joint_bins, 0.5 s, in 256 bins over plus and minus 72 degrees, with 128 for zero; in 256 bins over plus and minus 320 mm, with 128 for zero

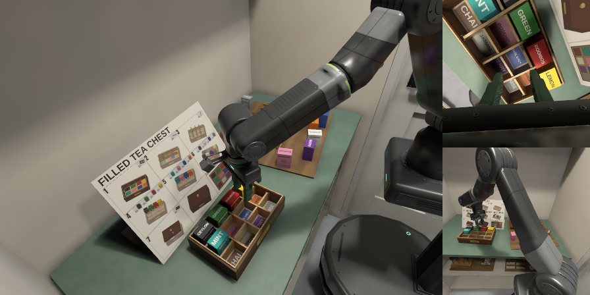R joints -43 50 66 0 63 -14, 545 364 140, 1 0 -100, 84 -54 0, 41. Torso joints 473. Base. Camera 348 755 667, 41 -65 -64, -89 -45 -11

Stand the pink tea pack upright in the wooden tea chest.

144 112 159 128 112 153 96 128 128 128 128
